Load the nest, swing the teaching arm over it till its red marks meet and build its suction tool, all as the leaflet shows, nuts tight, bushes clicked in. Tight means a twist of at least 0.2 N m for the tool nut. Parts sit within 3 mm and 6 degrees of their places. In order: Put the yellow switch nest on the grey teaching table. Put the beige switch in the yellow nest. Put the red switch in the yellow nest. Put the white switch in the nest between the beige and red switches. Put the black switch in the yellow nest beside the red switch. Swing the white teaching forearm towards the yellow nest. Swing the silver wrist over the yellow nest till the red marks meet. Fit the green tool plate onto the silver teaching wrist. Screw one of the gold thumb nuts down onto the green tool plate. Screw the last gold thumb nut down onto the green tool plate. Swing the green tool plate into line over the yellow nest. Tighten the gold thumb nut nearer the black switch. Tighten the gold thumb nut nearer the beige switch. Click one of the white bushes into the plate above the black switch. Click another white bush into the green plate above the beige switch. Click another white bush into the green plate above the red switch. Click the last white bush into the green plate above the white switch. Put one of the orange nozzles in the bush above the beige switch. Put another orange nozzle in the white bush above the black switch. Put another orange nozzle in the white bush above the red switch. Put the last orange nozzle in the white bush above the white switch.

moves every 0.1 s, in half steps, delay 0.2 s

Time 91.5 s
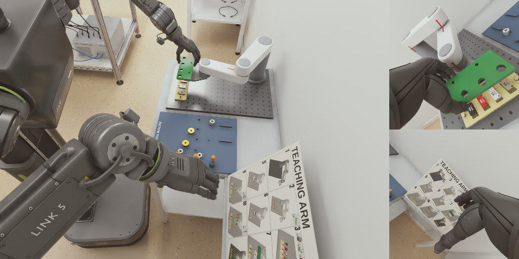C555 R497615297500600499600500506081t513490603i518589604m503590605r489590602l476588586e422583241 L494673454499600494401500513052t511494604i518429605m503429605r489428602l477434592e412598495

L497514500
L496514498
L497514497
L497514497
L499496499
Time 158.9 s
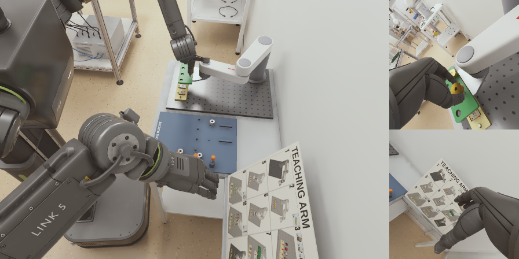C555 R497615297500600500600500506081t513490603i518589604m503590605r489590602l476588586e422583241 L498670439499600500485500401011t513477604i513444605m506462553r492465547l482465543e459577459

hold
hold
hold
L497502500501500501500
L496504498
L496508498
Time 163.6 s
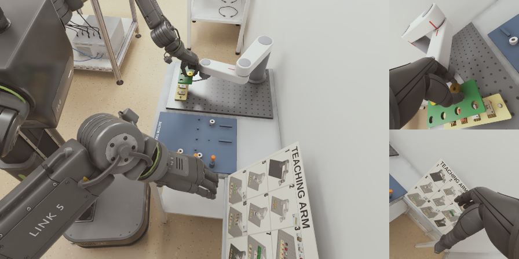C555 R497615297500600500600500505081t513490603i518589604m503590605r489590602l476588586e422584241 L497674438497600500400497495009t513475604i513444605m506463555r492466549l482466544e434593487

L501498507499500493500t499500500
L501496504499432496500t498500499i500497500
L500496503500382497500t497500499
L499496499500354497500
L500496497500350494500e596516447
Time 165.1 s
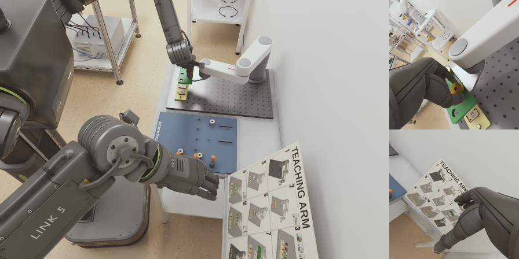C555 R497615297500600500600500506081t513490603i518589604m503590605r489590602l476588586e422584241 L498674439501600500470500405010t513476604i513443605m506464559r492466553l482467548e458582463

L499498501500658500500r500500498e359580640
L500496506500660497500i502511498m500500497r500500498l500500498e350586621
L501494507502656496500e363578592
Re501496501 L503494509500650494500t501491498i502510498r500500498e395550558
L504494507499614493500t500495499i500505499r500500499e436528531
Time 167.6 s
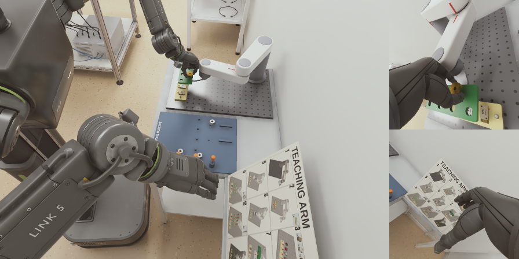C555 R497615297500600500600500506081t513490603i518589604m503590605r489590602l476588586e422583241 L497674438498600499409497458010t513476604i512443605m506464556r491466551l482465545e444587479

L503494506499608493500t500496499i500504499l500499500
L503496506497556491500t499500500i500499500m500500501r500500501l500500501
Re501496501 L501498504497486494500t499501500e486526505
L500496503499420499500i500498500
L499498501499374499500
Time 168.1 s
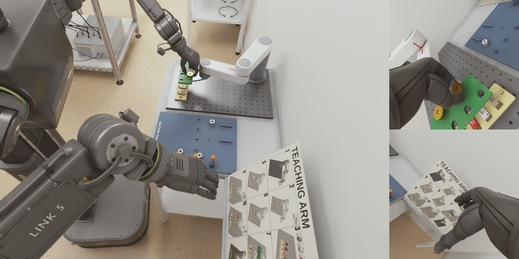C555 R497615297500600500600500505081t513490603i518589604m503590605r489590602l476588586e422583241 L498674439499600500405499532012t514478604i513443605m506464555r492466550l482465545e426596491

L499498499500352497500e579522461
L499496499500350494500e600504446
Re503502500 L500494497502360496500i500501500e624452421
L500492500503366497500t501499499e636402393
L500494503506362500500e638380363
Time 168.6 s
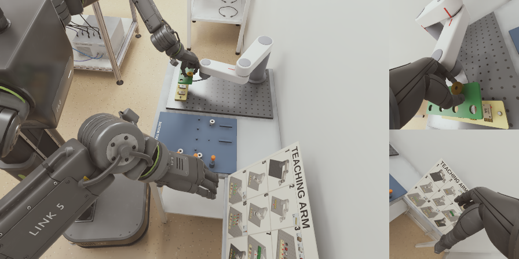C555 R497615297500600500600500505081t513490603i518589604m503590605r489590602l476588586e422583241 L497674439498600498409498459013t512478604i513442605m506464556r492466550l482466545e434601487

L498494507508362500500e617396359
L500492506508396500500
Le541466436
L497496503503474500500t500500501i500502500
hold
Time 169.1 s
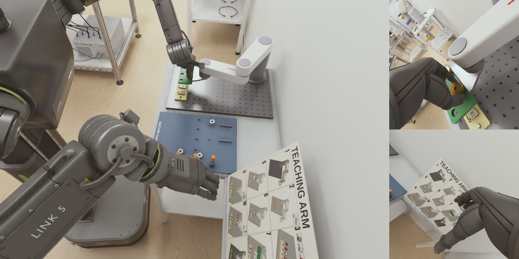C555 R497615297500600500600500505081t513490603i518589604m503590605r489590602l476588586e422583241 L498674439501600499480499402013t513478603i513442605m506464556r492466550l482466545e457584465

Li500501500
Lt500499500
Lt499500500m500500503r500500502l501501502
L499498501500504500500t500498500i500501500m499500507r500500505l501502505
L499498501500510500500t500494499i501506499m499500505r500500504l500501504
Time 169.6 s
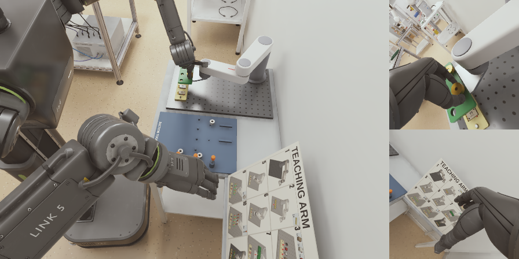C555 R497615297500600500600500505081t513490603i518589604m503590605r489590602l476588586e422583241 L498674439501600500487500401013t513479604i513443605m506464556r492466550l482466545e459582461

L497498500500542500500t501489498i502510498m500499500r500499500l500499500
L497498500500586500500t501488497i502511497m500500497r500500497l501500498e472478529
L496498498500626500500i501511497l501500498e443496568
L494498500499648501500t501488497m500500497r500500498l500500498e404532614
L496498501499656501500r500500498l500500498e371566637
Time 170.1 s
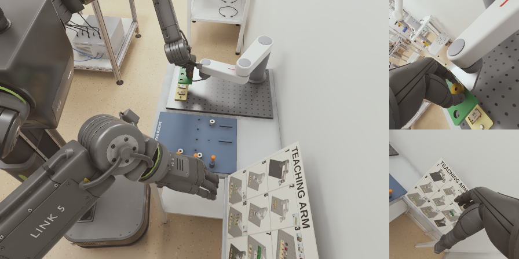C555 R497615297500600500600500506081t513490603i518589604m503590605r489590602l476588586e422583241 L498674439500600500468500405011t513477604i513444605m505464559r492466553l482466548e458581463

L498496504499658499500t501490497m500500497r500500498e353584629
L500496506500656497500i502512497r500500498l500499498e357584603
L500496506500654494500m500500498r500499498e385556568
L503496506499628493500t500495499i501507499m500500499r500500499l500500499
L501496504497576491500t499500500i500501500m500500501r500500501l500501501
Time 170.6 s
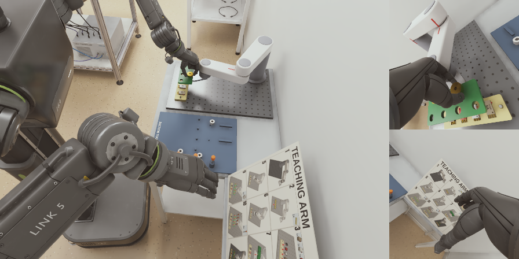C555 R497615297500600500600500506081t513490603i518589604m503590605r489590602l476588586e422583241 L497674438496600500400496492010t513476604i512443605m505464555r492466549l482466544e435591486

Re501496501 L500498503497508494500t499501500i500499500e481522509
L500498503499438499500t499501500i500498500
L500496503499386499500i500498500
L500496500500356497500e570524466
L499496499500348494500i500499500
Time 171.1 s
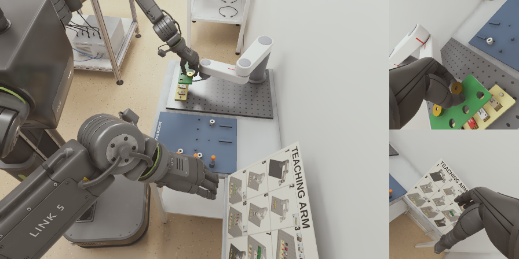C555 R497615297500600500600500505081t513490603i518589604m503590605r489590602l476588586e422583241 L497674439498600501401498515013t513478604i512442605m505464556r492466550l482467545e426596490

R499500499e503502500 L499496496502356496500i500501500e613482431
Re503498500 L499496499503366497500i500501500e628428403
L500494503504362499500t500501500m500500501r500500501l500500501e636388370
L500492506507356499500t499499500m500500507r500500505l501500505e625390353
L500490506507388499500t500497499i501505499m500500506e586422382
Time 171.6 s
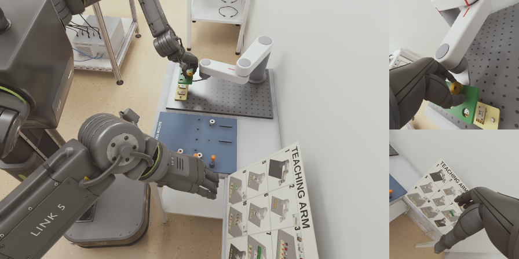C555 R497615297500600500600500505081t513490603i518589604m503590605r489590602l476588586e422583241 L497675438499600497432497427014t513479604i512441605m505464556r492466550l482467545e443597481

L498492504507440499500t500492498i501508498m500499503r500500502l500500502e546456429
L497496503504516499500t501488497i502512497m500500498r500500498l500500498e509472478
L496498501503582500500
L494498500501628501500m500500497r500500498e436510581
L494498500499648501500i501509498m500500497r500500498l501499498e394552623
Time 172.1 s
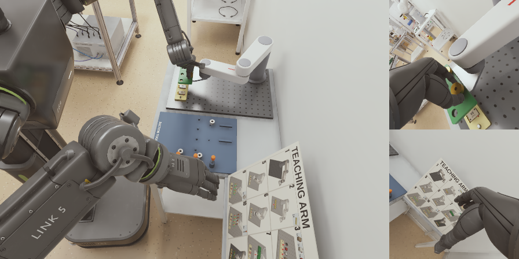C555 R497616297500600500600500505081t513490603i518589604m503590605r489590602l476588586e422584241 L498674438500600500476500403011t512477604i513444605m505464560r492466554l482467549e458582462

L496496501499656501500r500500498e361580641
L500496506499658499500i501511497m500500497r500500498l500500498e348590625
L501494507499656496500e361578594
L501496507500650494500t501491498m500500498r500500498l500500498e391552562
L503494506499618493500t500495499i501505499r500500499l500500499
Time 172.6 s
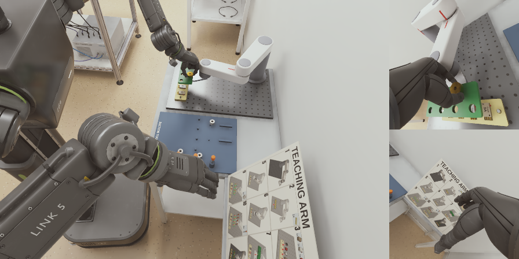C555 R497615297500600500600500506081t513490603i518589604m503590605r489590602l476588586e422584241 L497675438497600499403497475009t513476604i512443605m505464555r492466550l482466545e439590483

L501496504497568491500t499500500i500499500m500500501r500500501l500500501e464516518
L500498503497500494500t499500500
L500496503500432497500t498501499i500498500
L500496503499382499500i500498500m500500501
L500496500500354497500
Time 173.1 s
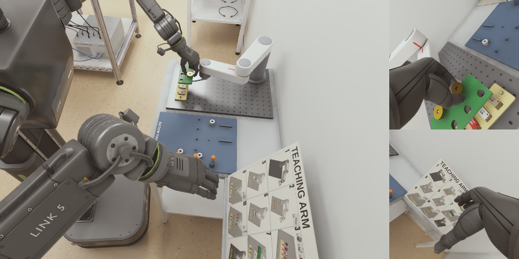C555 R497615297500600500600500505081t513490603i518589604m503590605r489590602l476588586e422583241 L498674439499600501404499527012t514478604i512442605m505464555r492467550l482467545e425597491

L499496499500348494500e597514446
Re501498501 L499496496502356496500t501500500e623464424
L499496499503362497500i500501500e640408392
L501494504506358500500t500501500m500500501r500500501e640380363
L500490508508358500500t500500501i500499500m500500506r500500505l500501504e621390354
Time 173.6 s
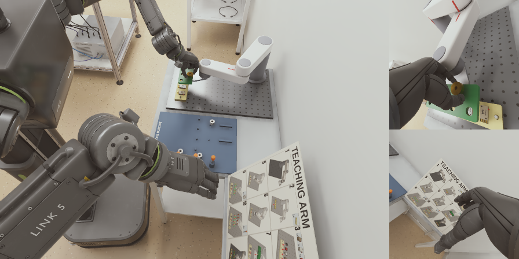C555 R497615297500600500600500505081t513490603i518589604m503590605r489590602l476588586e422583241 L497675438499600497422497438014t513479604i512440605m505464556r492467550l482467546e438600484

L498490507507396499500i501502500e579426389
L498492504507454499500t500495499i501506499m500499503r500499502l500500502
L497496503504530499500t501490498i502512498m500500498r500500498l501499498
L494498503503592500500t501489497i501511497
L494500500500634500500m500500497r500500498e426518593
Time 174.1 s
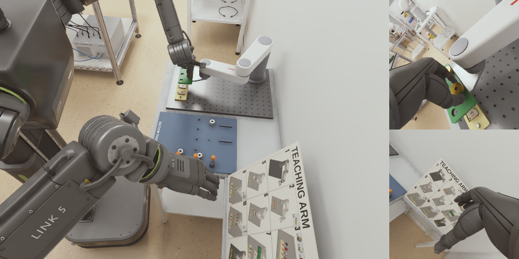C555 R497616297500600500600500505081t513490603i518589604m503590605r489590602l476588586e422583241 L498674438500600500478500402012t513478604i513442605m506464561r492466554l482467549e458582463

L494498500499652501500t499488497m500500497r500500498l500500498e388558626
L496498501499658501500t498489497i501509498r500500498e358584638
L498496507500658497500t499491498i502511498m500500497r500500498l500500498e347588621
L501496510500654494500r500500498l500500498e363576589
L503494509500648494500t500493498i502510497m500500498e398544556
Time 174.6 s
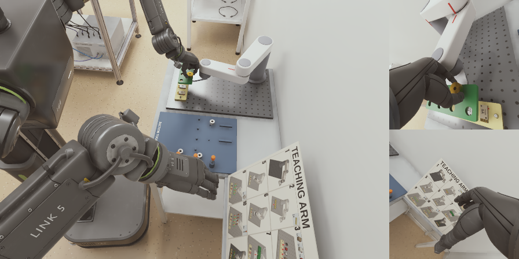C555 R497615297500600500600500506081t513490603i518589604m503590605r489590602l476588586e422583241 L498675438497600499414497448009t513475604i513443605m506464557r492467551l482467546e444587479

L503496509499608493500t500496499i500504499m500500501l500499500e441522528
L501498507496556493500t499499500i499499500r500500501l500500501e468516516
L500498506497486494500t499500499i499498500
L501496504500420497500t498499499i499498500
L500496503500374497500i500499500
